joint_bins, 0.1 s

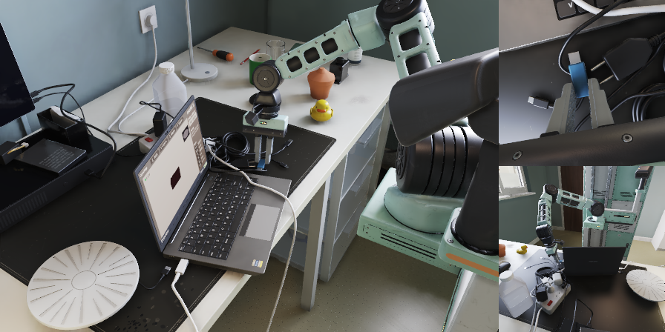R joints 67 70 61 102 -57 58 -91, 661 -299 26, -7 24 -97, 96 30 0, 17. Torso joints 626. Camera 167 552 735, 43 -68 -60, -85 -53 -1

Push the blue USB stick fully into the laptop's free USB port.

127 127 128 130 127 126 130 0 128
